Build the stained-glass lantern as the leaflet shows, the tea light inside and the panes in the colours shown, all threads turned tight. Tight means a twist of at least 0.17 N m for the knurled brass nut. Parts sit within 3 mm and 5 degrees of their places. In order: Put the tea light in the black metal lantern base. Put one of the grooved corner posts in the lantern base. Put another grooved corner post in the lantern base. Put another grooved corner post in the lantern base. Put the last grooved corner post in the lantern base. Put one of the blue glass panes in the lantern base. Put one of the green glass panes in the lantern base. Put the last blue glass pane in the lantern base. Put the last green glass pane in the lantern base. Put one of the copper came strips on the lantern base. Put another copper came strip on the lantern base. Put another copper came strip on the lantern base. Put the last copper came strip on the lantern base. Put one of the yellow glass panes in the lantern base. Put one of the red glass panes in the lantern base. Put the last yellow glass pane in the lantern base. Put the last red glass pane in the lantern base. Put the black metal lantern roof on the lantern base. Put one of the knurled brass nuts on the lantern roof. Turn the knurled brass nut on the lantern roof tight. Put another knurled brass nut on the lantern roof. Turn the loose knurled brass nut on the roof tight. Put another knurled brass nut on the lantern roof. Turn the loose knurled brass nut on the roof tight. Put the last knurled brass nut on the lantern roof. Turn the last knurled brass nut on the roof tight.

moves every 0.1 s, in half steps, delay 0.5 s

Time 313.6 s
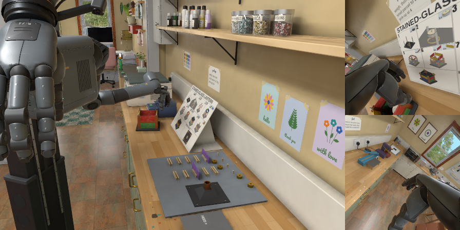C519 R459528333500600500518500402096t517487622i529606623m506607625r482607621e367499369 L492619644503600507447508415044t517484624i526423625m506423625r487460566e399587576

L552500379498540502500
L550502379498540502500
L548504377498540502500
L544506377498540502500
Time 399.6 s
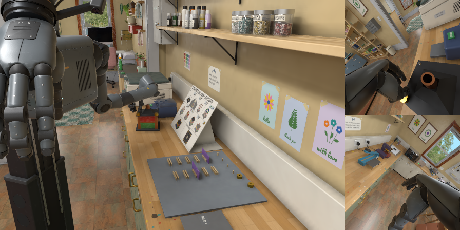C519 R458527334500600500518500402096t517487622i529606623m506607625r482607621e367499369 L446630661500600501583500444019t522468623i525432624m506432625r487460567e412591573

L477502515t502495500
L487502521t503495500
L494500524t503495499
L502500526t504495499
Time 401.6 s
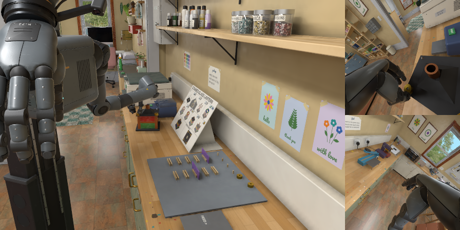C519 R459528333500600500518500402096t517487622i529606623m506607625r482607621e367498369 L443630655500600500583500444031t514479624i525432624m506432625r487460567e408593570

L514500525
L523502521t505498500
L529502510t501500500
L528500496t500502501
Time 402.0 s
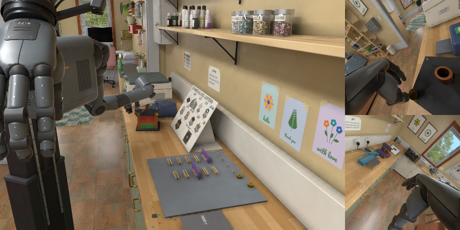C519 R459528333500600500518500402096t517487622i529606623m506607625r482607621e367499369 L438631659500600500582500443028t514477624i525432624m506432625r487460567e406591572

L523498483t499504501
L518500475
L518504469t496509502
L514506465t494509502
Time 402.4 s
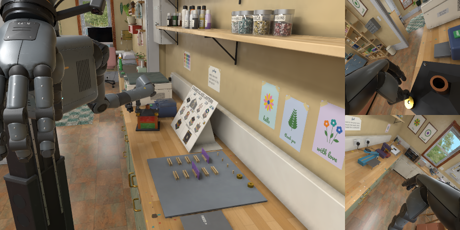C519 R459528334500600500518500402096t517487622i529606623m506607625r482607621e367499369 L442631663500600500583500444022t518471623i525432624m506432625r487460567e410590575

L508504474t494507501
L499500490t498502500
L498498500t501498499
hold
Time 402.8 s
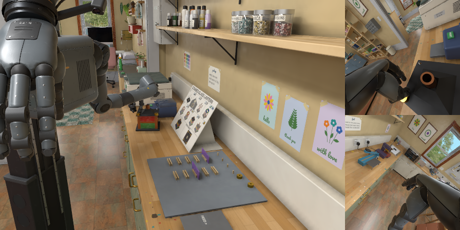C519 R459528334500600500518500402096t517487622i529606623m506607625r482607621e367499369 L446630660500600501583500444021t521470623i525432624m506432625r487460567e412591574

hold
hold
L482498497
L464498496
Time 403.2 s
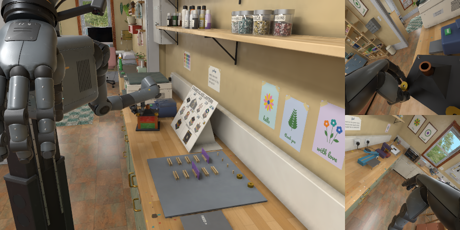C519 R459528333500600500518500402096t517487622i529606623m506607625r482607621e367499369 L447631656500600500582500443029t515477624i525432624m506432625r487460567e412592572

L460498499
L468500506t500498500
L475502514t500496500
L485504521t501496500
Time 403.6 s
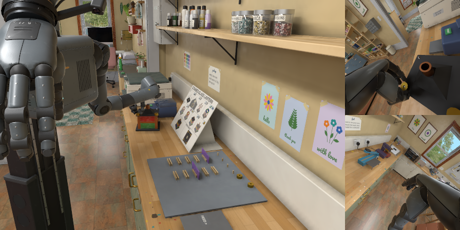C519 R459528333500600500518500402096t517487622i529606623m506607625r482607621e367499369 L447631656500600500582500443026t517475623i525432624m506432625r487460567e411592571

L494502526
L504500526
L517500523e511490523
L523502517t501500500
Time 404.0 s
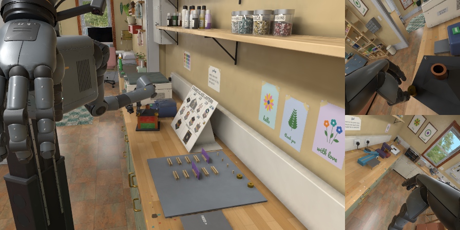C519 R458528333500600500518500402096t517487622i529606623m506607625r482607621e367499369 L439630657500600500582500443028t516477624i525432624m506432625r487460567e407592570

L528500508t500502500
L528500496
R500500498 L523500485t500505501
L519502477t499507501
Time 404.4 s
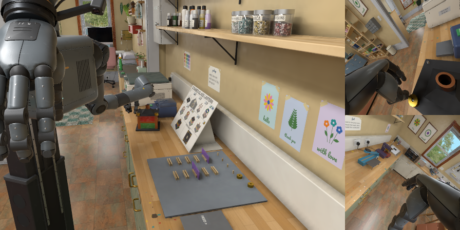C519 R459528333500600500518500402096t517487622i529606623m506607625r482607621e367499369 L439630661500600500583500444024t517473624i525432624m506432625r487460567e408591574

L520504467t498510502
R500502498 L517506461t496512502
L508502472t495509501
R500502498 L499500490t498501500
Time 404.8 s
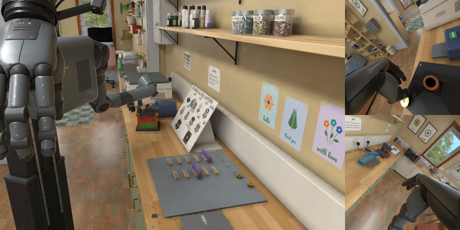C519 R459528333500600500518500402096t517487622i529606623m506607625r482607621e367499369 L444630663500600500583500444019t518468622i525432624m506432625r487460567e411590575

Lt500497500
R500498504
Lt501497500
hold
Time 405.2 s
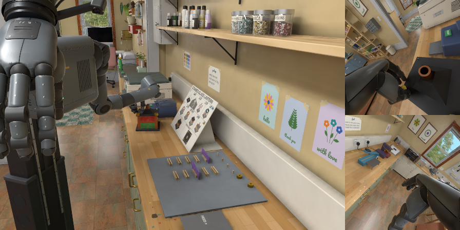C519 R459528333500600500518500402096t517487622i529606623m506607625r482607621e367499369 L448631656500600500583500444030t517478624i525432624m506432625r487460567e412592572

L500498500500498500500
L500498500500496500500
L500500500500490500500
L500502502500484500500
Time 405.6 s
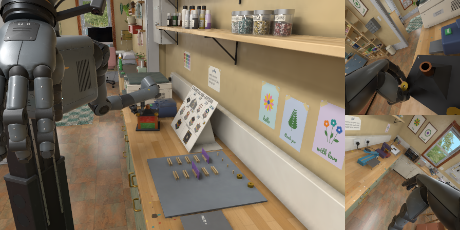C519 R458528333500600500518500402096t517487622i529606623m506607625r482607621e367499369 L447631656500600500582500443027t517476624i525432624m506432625r487460567e412592572

L502502502500482500500
L500500500500480500500
L500500500500482500500
L500502500500488500500
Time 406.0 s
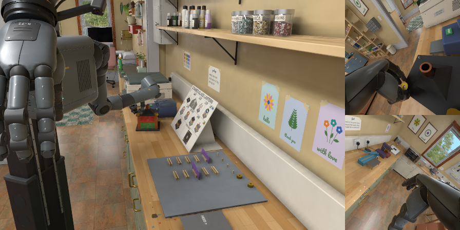C519 R459528333500600500518500402096t517487622i529606623m506607625r482607621e367499369 L447631656500600500585500447026t517475624i525432624m506432625r487460567e413592572

L498504500500492500500
L500504500
hold
hold
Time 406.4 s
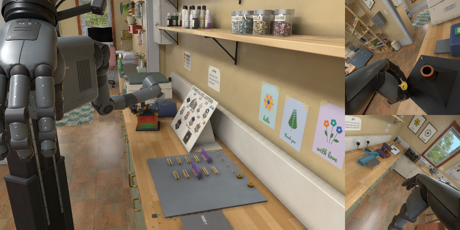C519 R459528333500600500518500402096t517487622i529606623m506607625r482607621e367499369 L447631656500600500591500457026t517475624i525432624m506432625r487460567e417592573

Lt500496500i500502500m500503500
Lt500493500i500504500m500506500
Li500505500
Lt500494499i500505500m500501499
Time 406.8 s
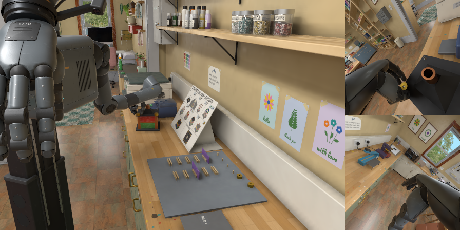C519 R459528333500600500518500402096t517487622i529606623m506607625r482607621e367499369 L447632656500600500593500462026t517475624i525432624m506432625r487460567e419592574

Lt500499499i500505500m500500499
Lt500492498i500502499m500505498
Lt501482495i500506498m500510497r500500497
Lt502477493i499509497m500512496
Lr500500497
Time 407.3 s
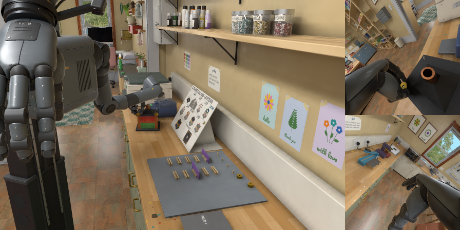C519 R459528333500600500518500402096t517487622i529606623m506607625r482607621e367499369 L447632656500600500592500462018t517470624i525437625m506435625r487460567e419592574

Lr500500497
Li499509497r500500497
Lr500500497
hold
Lr500500497
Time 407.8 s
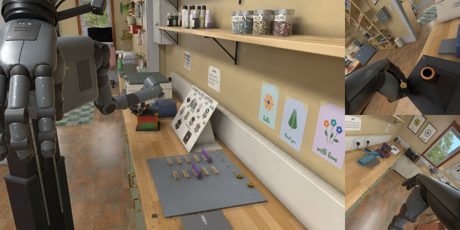C519 R459528333500600500518500402096t517487622i529606623m506607625r482607621e367499369 L448632656500600500592500462015t517469624i525438625m506436625r487460564e419592574

hold
hold
Lr500499499
L498500500500504500500
L498500500500516500500
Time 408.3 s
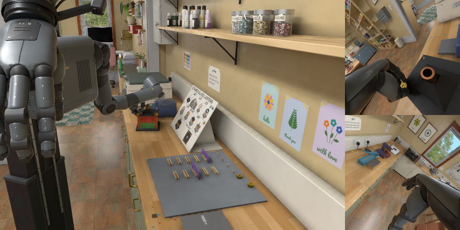C519 R459528333500600500518500402096t517487622i529606623m506607625r482607621e367499369 L448632656500600500592500462015t517469624i525438624m506436625r487460560e419592574

L500500500500530500500r500499499
L500500500500538500500t503476491i499510496m500512495
L500500500500538500500t503473490i499511496m500513495r500499499e454498491
L498500500500524500500t502479493i499508497m500511496
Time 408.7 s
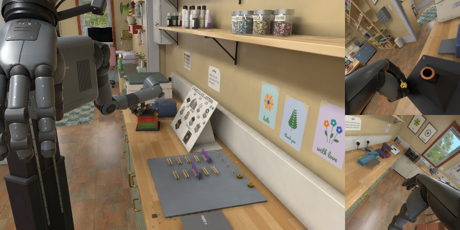C519 R459528333500600500518500402096t517487622i529606623m506607625r482607621e367499369 L448632656500600500592500461015t517469624i525438624m506436625r487459558e418592574

Lt502476491i499510497m500512495
Lt502474489i499511496m500513494
L500500502500500500500t502475491m500512495
L498500502500504500500t502473489i499512496m500514494
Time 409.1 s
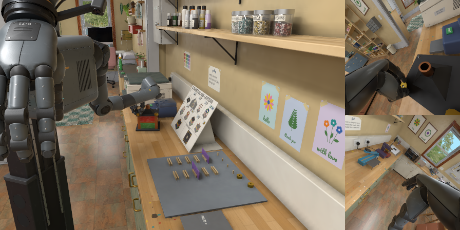C519 R459528333500600500518500402096t517487622i529606623m506607625r482607621e367499369 L448632656500600500580500439015t517468624i525438624m506436625r487458557e411592572

L498500500500516500500t501479493i499508497m500511496r500499500
L500500500500530500500t502476491i499510497m500512495
L500500500500538500500t502474490i499511496m500513495
L500500500500538500500t503471488i499513496m500514494
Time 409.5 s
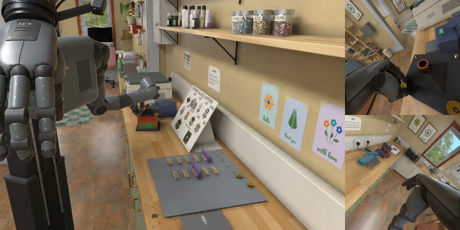C519 R459528333500600500518500402096t517487622i529606623m506607625r482607621e367499369 L448632656500600500577500436015t517468624i525438624m506437625r486458556e409592571

L498500500500526500500
Lt502471488
Li499513495
hold
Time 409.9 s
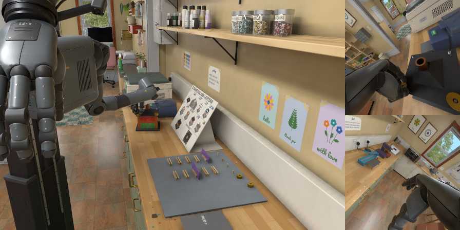C519 R459528333500600500518500402096t517487622i529606623m506607625r482607621e367499369 L448632656499600500564500423015t517468624i525438624m506437625r486457556e404592570

hold
hold
hold
L500500502500502500500
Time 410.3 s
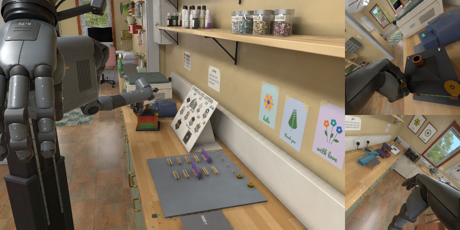C519 R459528333500600500518500402096t517487622i529606623m506607625r482607621e367499369 L448632656499600500555500417014t517468624i525438624m506437625r486457556e400591569

L500500502500516500500
L500500500500532500500
L498500500500540498500e454484493
L498500502500538498500
L498500502500524500500
hold
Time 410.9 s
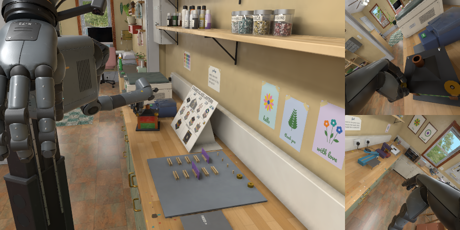C519 R459528333500600500518500402096t517487622i529606623m506607625r482607621e367499369 L448632656499600500554500416014t517468624i525439624m506437625r486457556e399591569

L500500502
hold
hold
hold
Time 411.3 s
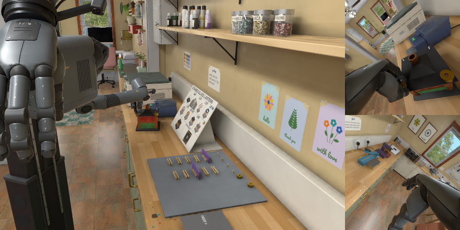C519 R459528333500600500518500402096t517487622i529606623m506607625r482607621e367498369 L448632656500600500530500405014t517468624i525438624m506437625r486457556e391588568

hold
hold
L500500502500518500500
L500500502500534500500
L500500500500540498500
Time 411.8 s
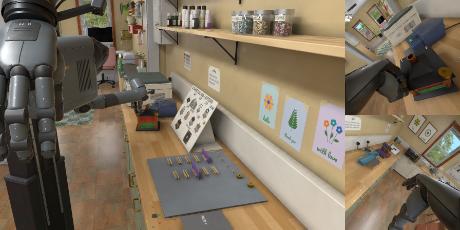C519 R459528333500600500518500402096t517487622i529606623m506607625r482607621e367498369 L448632656500600500529500404014t517468624i525438624m506437625r486457556e391588568

L498500502500538498500
L500500502500524500500
L500500502500510500500
hold
hold
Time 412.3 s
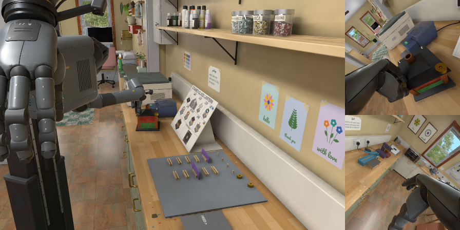C519 R459528333500600500518500402096t517487622i529606623m506607625r482607621e367498369 L448632656500600500507500400014t517468624i525438624m506437625r486457556e386586567

hold
L500500502500516500500e482486505
L500500502500534500500
L500500500500542500500t500472488
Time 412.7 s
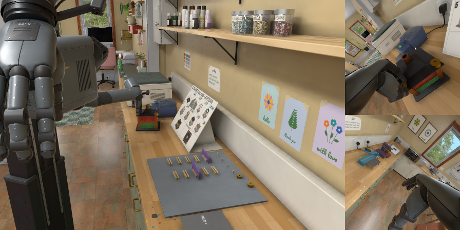C519 R459528333500600500518500402096t517487622i529606623m506607625r482607621e367498369 L447632656500600500499500400014t518468624i525438624m506437625r486457556e384584567

R500498502 L500500500500538498500
L500500502500524498500
hold
L502500502
L502500502500502500500
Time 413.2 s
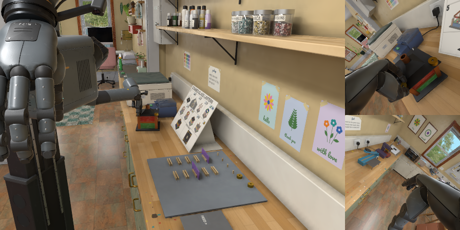C519 R459528333500600500518500402096t517487622i529606623m506607625r482607621e367499369 L447632656500600500480500402014t518468624i525438624m506437625r486457556e379580568

hold
L502500502500506500500
L502500502500520500500
L502500502500534500500
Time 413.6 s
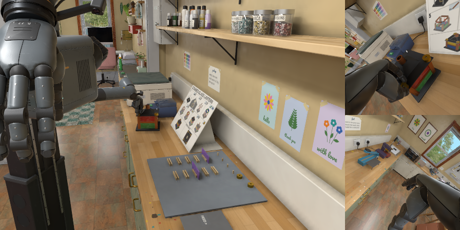C519 R459528333500600500518500402096t517487622i529606623m506607625r482607621e367499369 L447632656500600500471500404014t518468624i525438624m506437625r486457556e376578569

L502500502500540500500
L502500500500538500500e487482509
L502500502500524500500t498472488
hold
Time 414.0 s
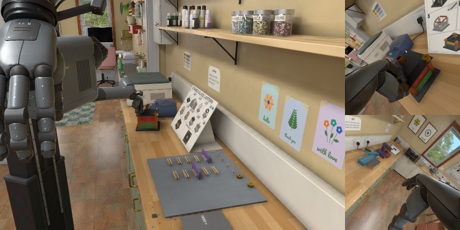C519 R459528333500600500518500402096t517487622i529606623m506607625r482607621e367499369 L447632656500600500462500407014t518468624i525438624m506437625r486457556e375576569

hold
hold
L502500502500500498500t497480493i499509497m500509496
L502500502500498498500t499494498i500503499m500503499
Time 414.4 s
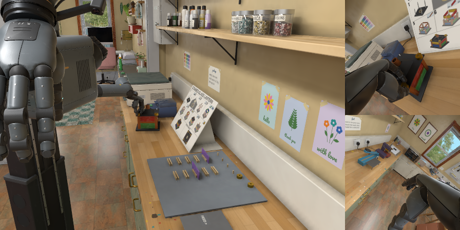C519 R459528333500600500518500402096t517487622i529606623m506607625r482607621e367499369 L447632656500600500444500417014t519468624i525438624m506438624r486457556e372572571

L502500502500498500500t500501500i500499500m500499500
L502498500500498500500t500501500i500499500
L502496500500498500500t500501500i500498500m500498500
L500496500t500501500i500497500m500498500
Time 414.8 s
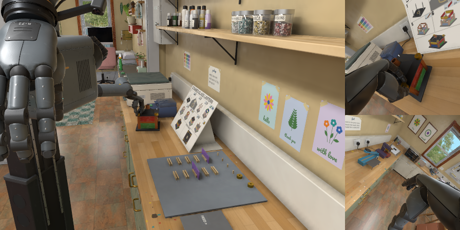C519 R459528333500600500518500402096t517487622i529606623m506607625r482607621e367499369 L447632656500600500445500417014t519468624i525438624m506438624r486457556e372572571

L500496500t499504500i500496500m500496500r500501502
Lt498504499r500502506
Lt498503500r500503506
Lt499501500r500502507
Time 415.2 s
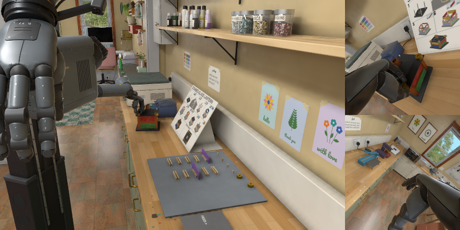C519 R459528333500600500518500402096t517487622i529606623m506607625r482607621e367499369 L447631656500600500446501416019t519471624i525436624m506436625r486457556e373573571

L500500500500498500500
L498500500500490500500t499499500r500500503
L498500500500476500500
L498500502500450500500r500500501
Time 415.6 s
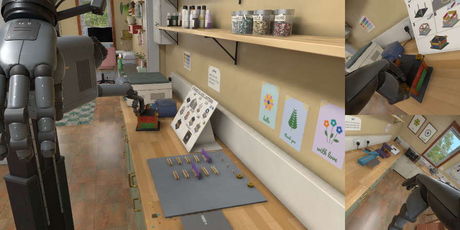C519 R459528333500600500518500402096t517487622i529606623m506607625r482607621e367499369 L447631656500600501446501416026t518475623i525433624m506432625r487459561e372573571

L500500502500424500500
L502500500500410500500
L502500500500404502500
L502502502500402502500
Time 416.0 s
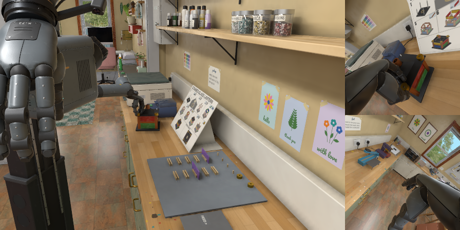C519 R459528333500600500518500402096t517487622i529606623m506607625r482607621e367499369 L447631656500600500454501411026t517475624i525432624m506432625r487460566e374575569

L502502502500400502500e601532518
L500500502500404502500
L500498502500412502500
L500498500500436502500
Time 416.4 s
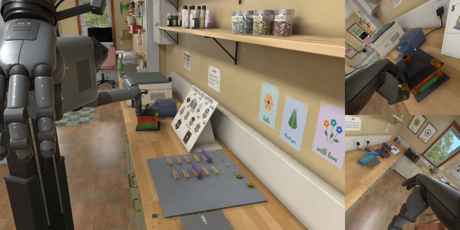C519 R459528333500600500518500402096t517487622i529606623m506607625r482607621e367499369 L447631656501600500514500401026t516475624i525432624m506432625r487460566e389588565

L500498500500462502500
L500500500500484502500
hold
hold
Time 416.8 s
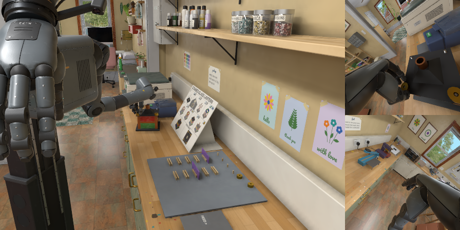C519 R459528333500600500518500402096t517487622i529606623m506607625r482607621e367498369 L447631656501600500574500432026t516475624i525432624m506432625r487460566e409593569

hold
L502502500
L502504500
L502504500
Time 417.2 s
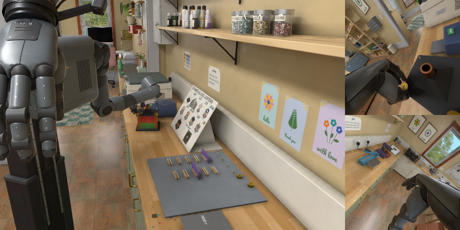C519 R459528333500600500518500402096t517487622i529606623m506607625r482607621e367498369 L447631656500600500584500446026t516475624i525432624m506432625r487460566e415593571

L500504500
hold
hold
Lt500497500i500501500m500503500
Lt500495500i500504500m500505500
